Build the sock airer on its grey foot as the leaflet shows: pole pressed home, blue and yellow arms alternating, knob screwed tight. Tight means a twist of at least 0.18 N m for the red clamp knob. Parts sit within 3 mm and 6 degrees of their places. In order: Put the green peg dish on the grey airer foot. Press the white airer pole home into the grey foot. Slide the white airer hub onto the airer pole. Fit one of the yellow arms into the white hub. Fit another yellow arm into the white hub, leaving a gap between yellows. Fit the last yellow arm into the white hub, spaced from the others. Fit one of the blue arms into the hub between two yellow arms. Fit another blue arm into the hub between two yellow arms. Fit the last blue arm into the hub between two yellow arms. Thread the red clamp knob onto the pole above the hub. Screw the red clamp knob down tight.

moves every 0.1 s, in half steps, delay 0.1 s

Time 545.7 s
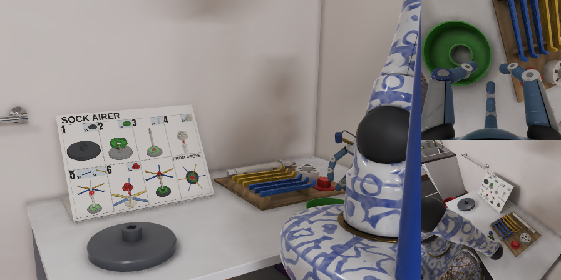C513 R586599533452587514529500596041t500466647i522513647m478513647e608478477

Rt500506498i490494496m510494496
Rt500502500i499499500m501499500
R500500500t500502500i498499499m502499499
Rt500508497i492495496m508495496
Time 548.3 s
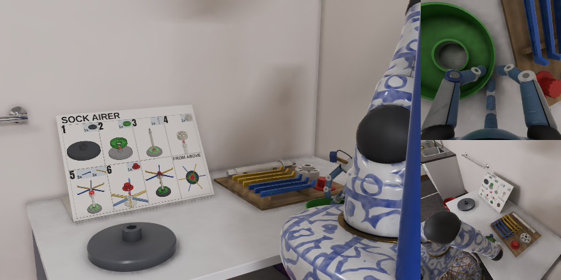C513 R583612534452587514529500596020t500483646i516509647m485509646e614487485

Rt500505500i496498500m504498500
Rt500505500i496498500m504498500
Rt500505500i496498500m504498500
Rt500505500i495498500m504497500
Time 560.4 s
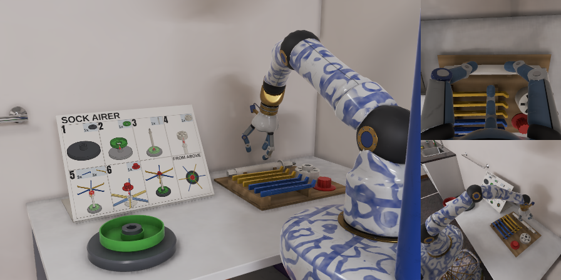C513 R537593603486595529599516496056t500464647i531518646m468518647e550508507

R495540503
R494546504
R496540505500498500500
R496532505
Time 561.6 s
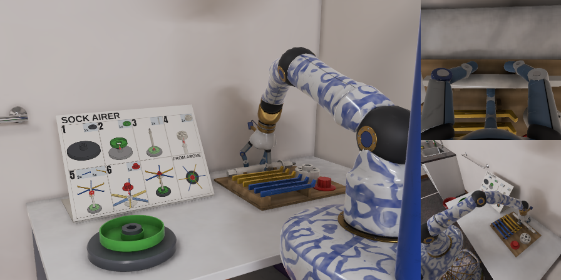C513 R535609605485595529599516497056t500464647i531518646m468518647e550518512

Rt500505500
Rt500505500i496497500m505497500
Rt500505500i496498500m502499500
Rt500505500i496498500m501500499
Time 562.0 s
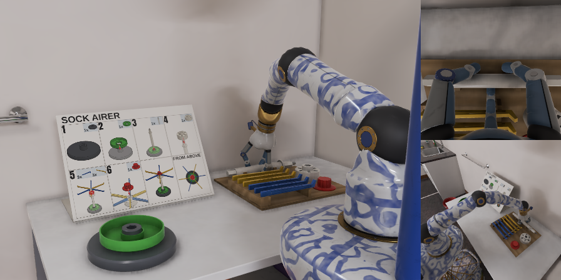C513 R535609605485595529599516497045t500470647i527515646m473516647e550518512

Rt500505500i496498500
Rt500505500i496498500
Rt500505500i496498500
Rt500505500i496498500m500499500
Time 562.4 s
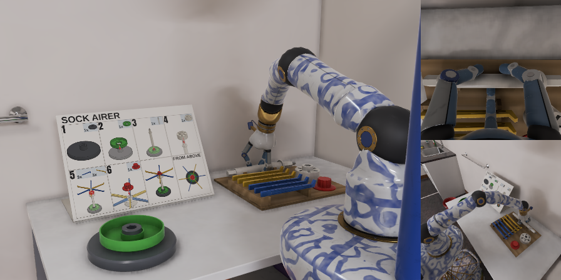C513 R535609605485595529599516497038t500477647i522513646m472516647e550518512

Rt500505500i496498500
Rt500505500i496498500
Rt500505500i496498500
Rt500505500i496497500m501500500
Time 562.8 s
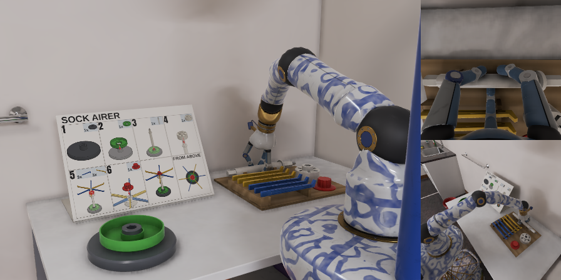C513 R535609605485595529599516497031t500483647i518511647m472516647e550518512

Rt500505500i496497500
Rt500505500i496497500
Rt500506500i496498500
Rt500506499i496498500
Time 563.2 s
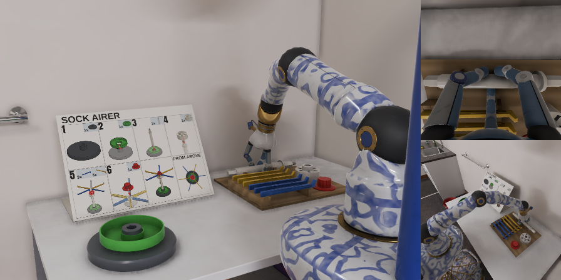C513 R535608605485595529599516497025t500487647i513507647m472517647e550518512

Rt500507499i495498500
Rt500508499i495497500
Rt500507499i495497500
Ri494497499
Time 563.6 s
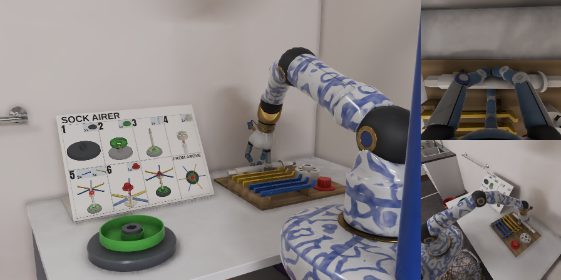C513 R535608605485595529599516497020t500491649i510505648m471518647e550518512

Rt500505497i497499498
Rt500509495i492496495m507494497
Rt500513493i488494492m513491495
R501500498t500515492i486492491m516490494
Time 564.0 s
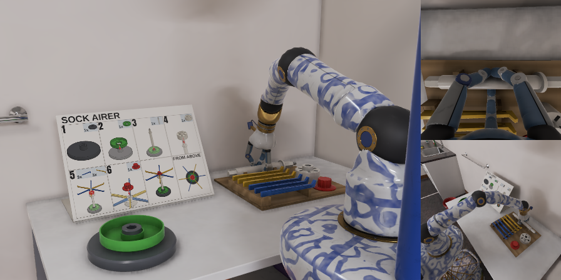C513 R535609605485595529599516497017t500493648i508504647m472518647e550518512

hold
Rt500513493
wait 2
R501470498503496499500
R498438493508488496500
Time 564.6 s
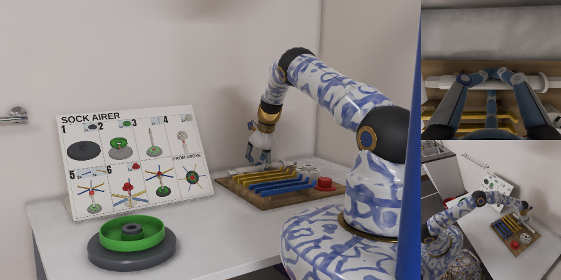C513 R535609605485595529599516497015t500494647i507503646m472518646e550518512

R491412478518470489500
R482404458527452482500t500512494i489494493m513490495
R476404439529444476500t500513493i487493492m515489495
R470410427528442473500
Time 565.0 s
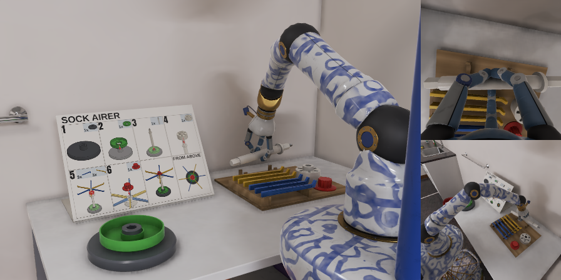C513 R533592600485591538598508519015t500494647i506504646m472518647e549501503

R462416418526440473500
R458422410522440472500m515489494
R456428405518440470500
R452434404513440473500
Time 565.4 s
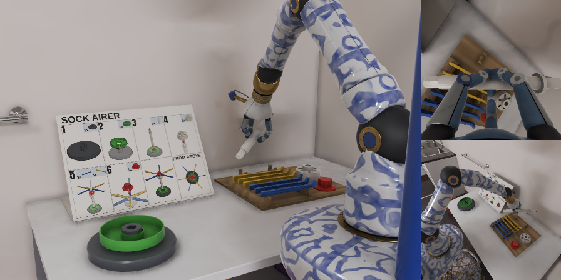C513 R526574583483585550579482559015t500494647i506504646m472518647e552479483

R448440403508438475500
R447446400504436476500
R445452399499434478500
R443456399495432484500
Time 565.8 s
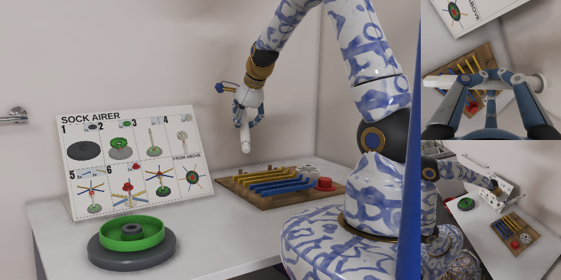C513 R514559558474585547534463586015t500494647i506504646m471518647e560466462

R441462398493432489500
R439468397492430493500
R437474399495428496500
R435478398496428501500
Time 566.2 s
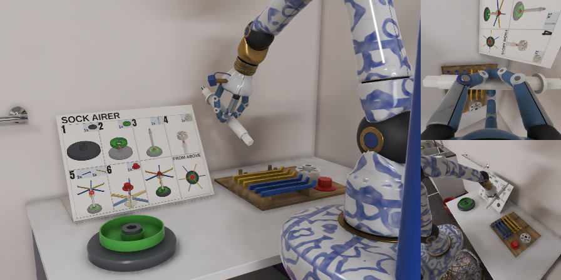C513 R503553538464588530490464593015t500494647i506504646m471518647e565464456

R434484400495430509500
R436492403493430515500
R436498409489432520500
R437502411487434525500
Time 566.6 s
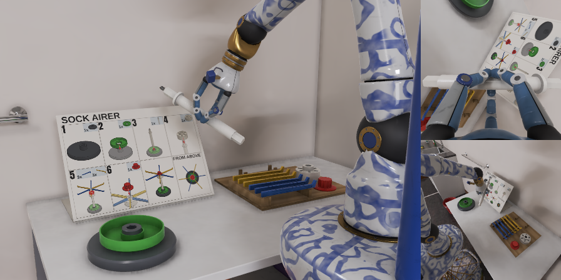C513 R488549513448586502442464573015t500494647i506504646m471518647e566463454

R439508418485438533500
R440514421485440539500
R441518425483444545500
R441522430481448551500
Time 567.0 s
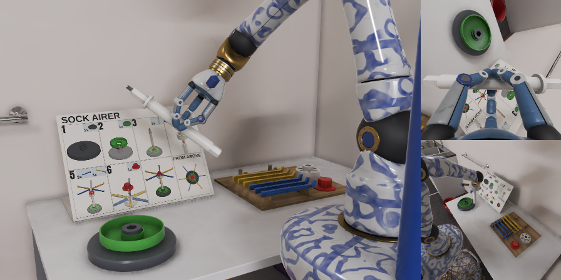C513 R476551496438573472425455549015t500494647i506504646m471518647e563465461

R444526435480454554500
R445532437481460557500
R447538438480466561500
R449542443479472563500
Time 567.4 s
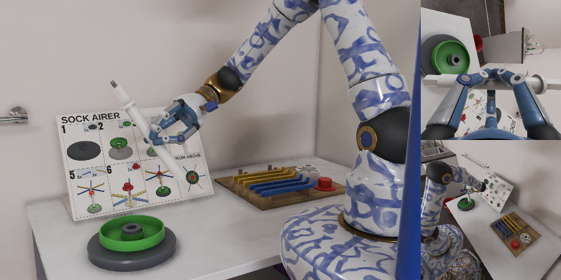C513 R464556479431542441433433531015t500494647i506504646m471518647e556476479

R458546456480480559500
R470546469483486549500
R484538484490494528500
R495526496
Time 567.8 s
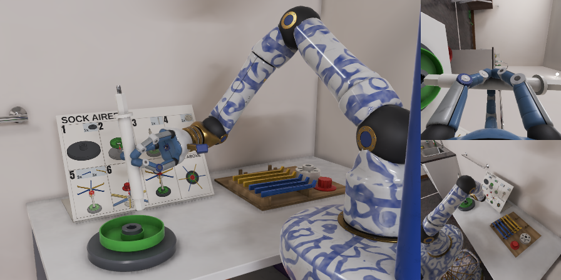C513 R455564469433505426459414532015t500494647i506504646m471518647e547498500

R500514500499500502500
R499508502
hold
hold
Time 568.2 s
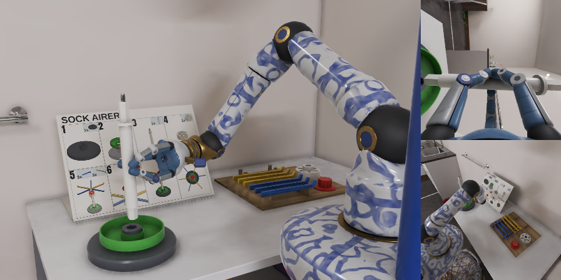C513 R455568468434500425463413533015t500494647i506504646m471518647e545504503

hold
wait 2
R500506500501500503500
R499514502503500505500
R499516502504498506500
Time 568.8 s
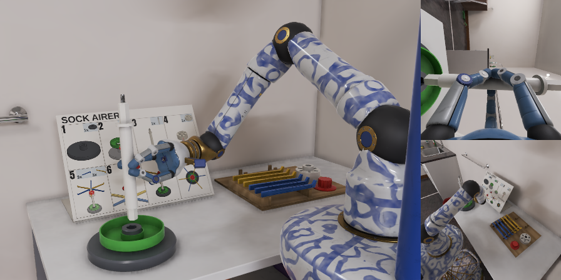C513 R455569468434500425463413532015t500494647i506504646m471518647e545504503

R500514500505498504500
R500510500e491504497
R500506500502500501500
hold
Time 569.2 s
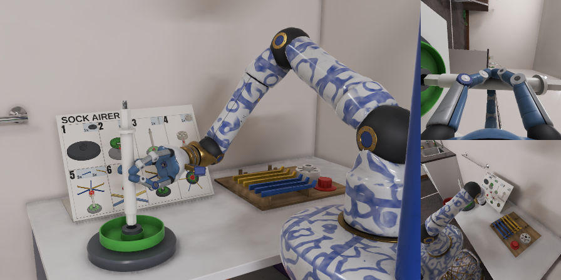C513 R455572469434500425466411530015t500494647i506504646m471518647e544507504

R500500500
R500500500
hold
hold
R500502500
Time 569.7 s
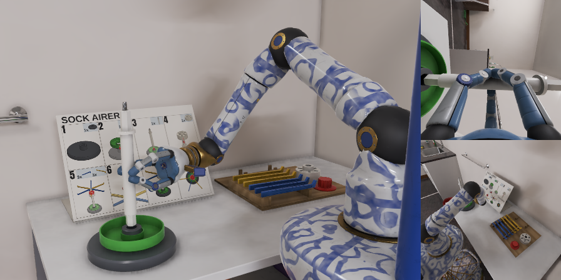C513 R454572469434501425466411529015t500494647i506504646m471518647e543507503

R500506500
R501510498500498500500
R501510498
R500510500
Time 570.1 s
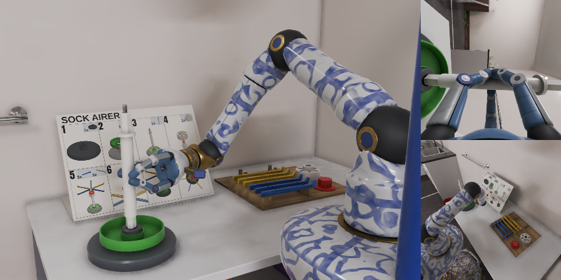C513 R454574468435500424465411529015t500494647i506504646m471518647e543508504

R500510500
R500506500
hold
hold
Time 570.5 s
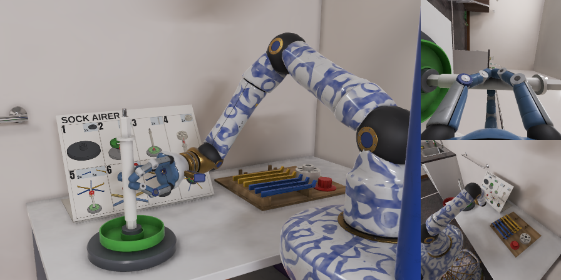C513 R454576468435500424465411529015t500494647i506504646m471518647e542510504

R500508500t500515491i485491489m519488492
R501516498500502500500t500522486i476486481m528483486
R501518498t500525483i473484477m532481483
R501516498500502500500
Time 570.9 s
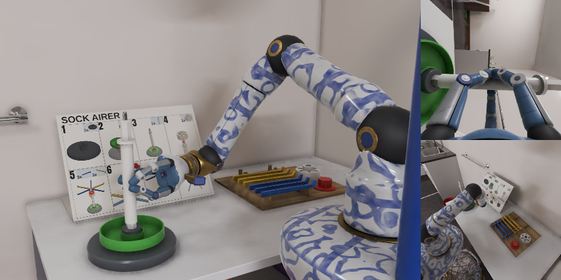C513 R454578468434500425466411530014t500495647i505504645m472518646e542511505

R501516498i474484477
R501516498
R501516498m531480483
R502518501501502498500
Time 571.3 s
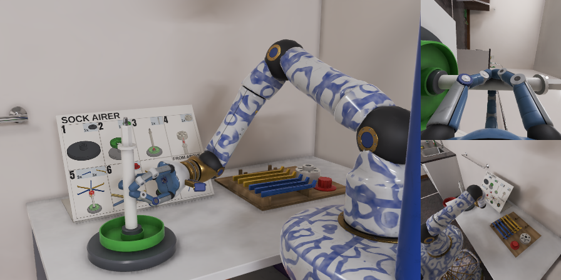C513 R454581468434500425466411530014t500497646i505505645m473520646e541514506

R502522501
R499524502
R500522500
R500522500t500519486
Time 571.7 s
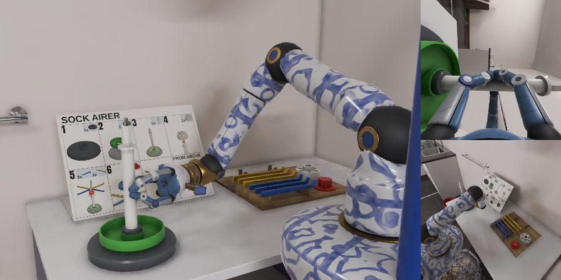C513 R455582468433499426467411530014t500500645i505508646m473524646e541515507

Rm530474483
hold
R499518502
hold
R499516502
R499508502
R499498502
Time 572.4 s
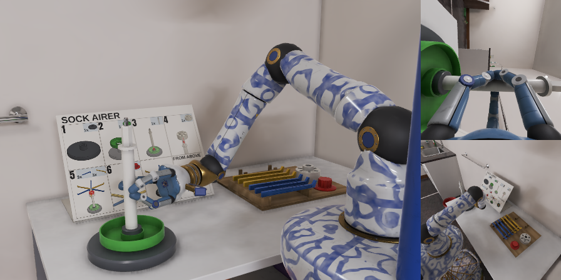C513 R455583468433499426467410530015t500500644i505509646m474525646e541516507

R499490502
R499486502
R500488500t500521485
R501490498
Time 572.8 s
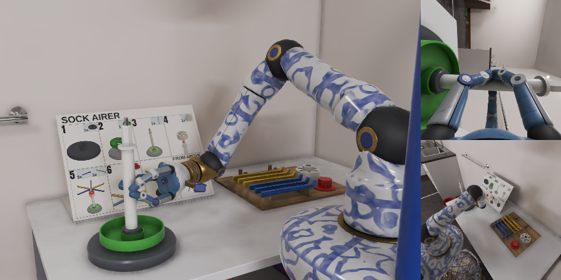C513 R454581468433501426466411530013t500496646i505504645m473520646e542513506

hold
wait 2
Rt500520486i478487481m528482485
Rt500500496i497498494m516489494
Rt500479500i519511501m501498499
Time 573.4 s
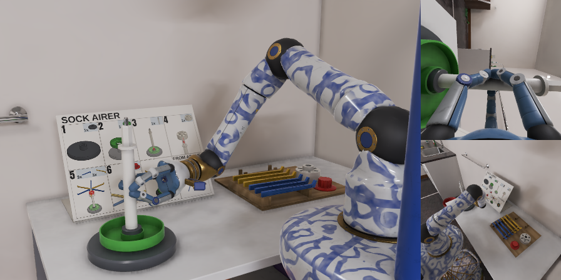C513 R454581468433501426465411530013t500495646i505503645m472517646e542513506

Rt500474501i525515502m496502500
Rt500476501i527517503m496503500
Rt500483500i516510501
Rt500492500m499502501
